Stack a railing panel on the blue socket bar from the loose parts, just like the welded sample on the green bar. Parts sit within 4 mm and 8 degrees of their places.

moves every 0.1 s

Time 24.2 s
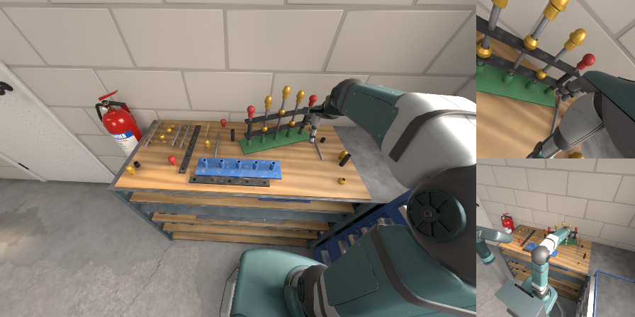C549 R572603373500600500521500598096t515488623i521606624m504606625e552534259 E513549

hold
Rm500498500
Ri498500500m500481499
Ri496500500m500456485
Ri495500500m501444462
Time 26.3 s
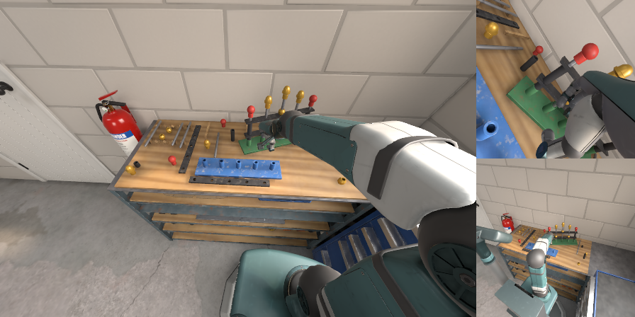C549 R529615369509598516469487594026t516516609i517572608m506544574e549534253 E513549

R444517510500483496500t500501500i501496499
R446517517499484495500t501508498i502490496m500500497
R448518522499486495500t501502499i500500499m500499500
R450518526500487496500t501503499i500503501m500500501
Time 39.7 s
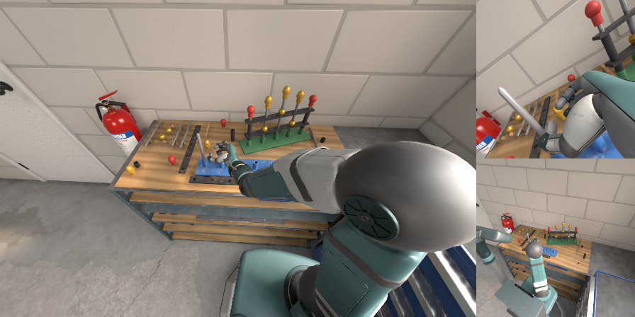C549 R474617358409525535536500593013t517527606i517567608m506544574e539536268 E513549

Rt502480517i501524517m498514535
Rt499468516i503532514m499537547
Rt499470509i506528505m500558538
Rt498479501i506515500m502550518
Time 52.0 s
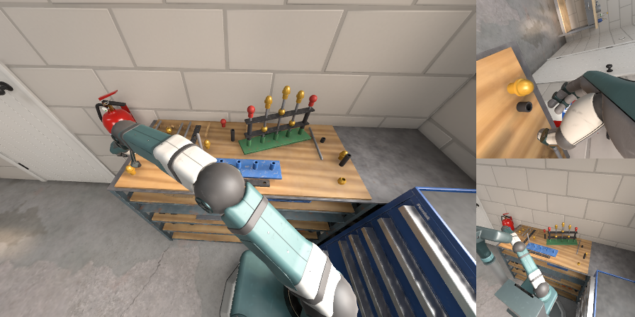C549 R389627362501587549400501501036t515521624i524572626m506572625e492571289 E513549

R476521501501498501500
R487518500
R495515499
R499509499
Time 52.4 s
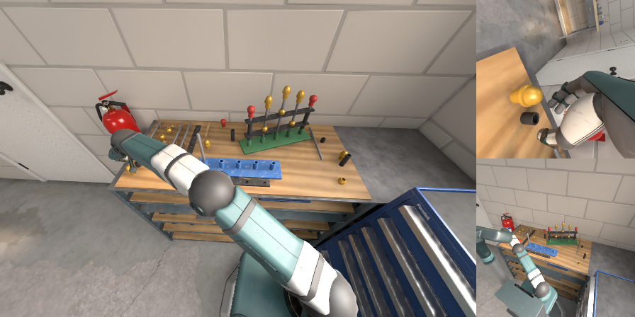C549 R384634362500587550400500500036t515521624i524572626m506572625e487579291 E513549

hold
hold
hold
R501509500
R502518500t500505500i500494500m500495500
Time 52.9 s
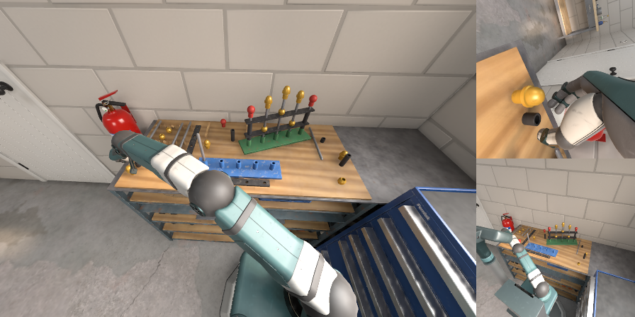C549 R384636362500587550400500500036t515521624i524572626m506572625e487579291 E513549

R501520500
R501517500t500505500i500494500m500495500
R501510499t500504500i500494500m500495500
Rt500504500i500494500m500495500
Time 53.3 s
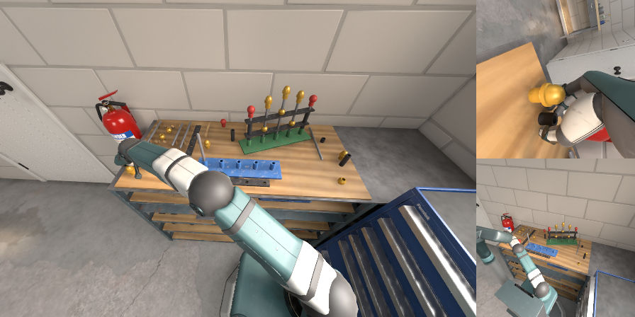C549 R385643362500587550400500500025t515527624i524565626m506567625e487580291 E513549

Rt500504500i500494500m500495500
Rt500504500i500494500m500495500
Rt500504500i500494500m500495500
R500500500t500499500m500497500
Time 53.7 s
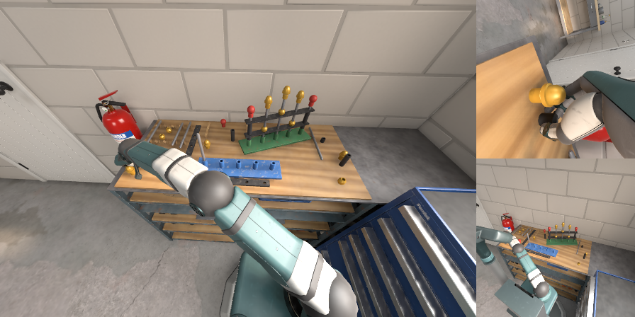C549 R385643362500587550400500500016t515530624i524560626m506562626e487580291 E513549

Rt500504499i499497499m500498499
Rt501510497i499496498m500497498
R500498500t501515495i499495497m500495497
R500489500t501514496i499495498
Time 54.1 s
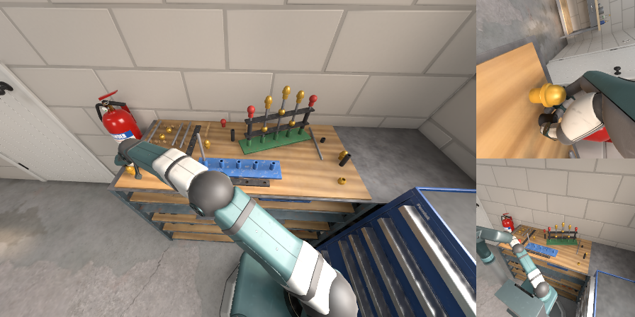C549 R385643362500587550400500500013t515531624i524558625m507560625e487580291 E513549

R501479500i498493498m499493498
R506473500m499493497
R513471501500501500500
R525468503500502500500
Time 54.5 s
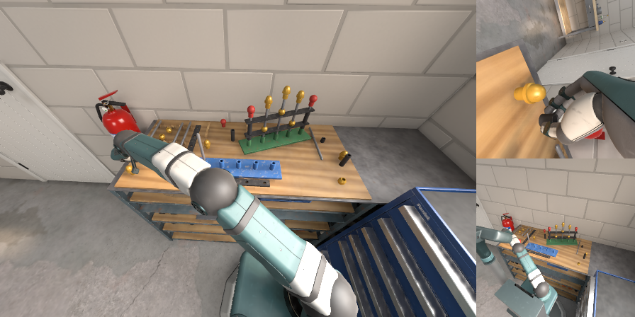C549 R387633362500586550400500500012t515531624i523557626m506560625e489575290 E513549

R535465504500503500500
R542464504500504500500
R545466504500505500500
R546467503500505500500
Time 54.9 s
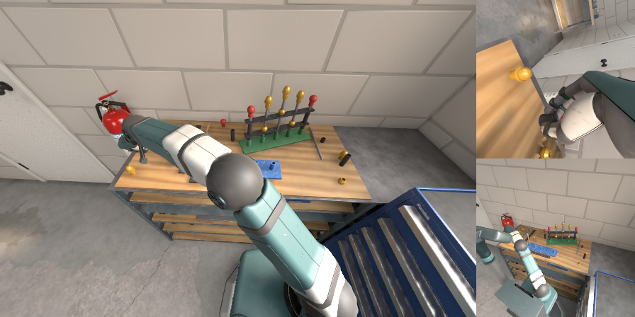C549 R403619364502586551400499506012t515531624i523557626m506560625e501559286 E513549

R547467502500505499500
R548468500500505499500
R549469500500505500500
R548470499499506500500
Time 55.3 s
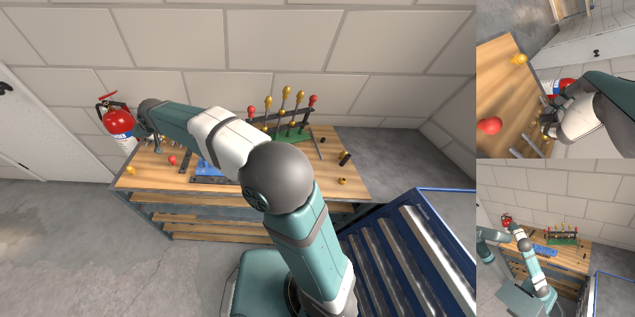C549 R423605364505586551401499513012t515531624i523557626m506560625e516547279 E513549

R549470498499506500500
R549471497499506499500
R550472497500506499500
R551475497500506499500
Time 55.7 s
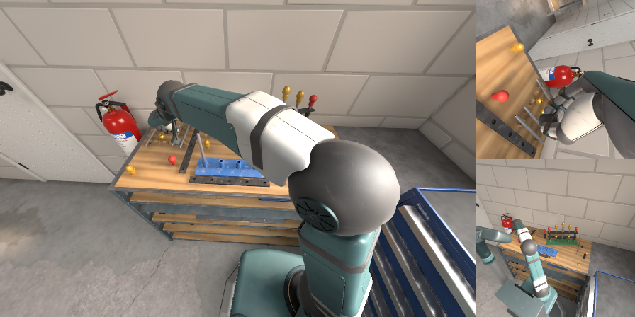C549 R441595362509586550402499520012t515531624i523557626m506560625e529539270 E513549

R550480496499506500500
R542486496499506499500
R533493497499505499500
R520502500
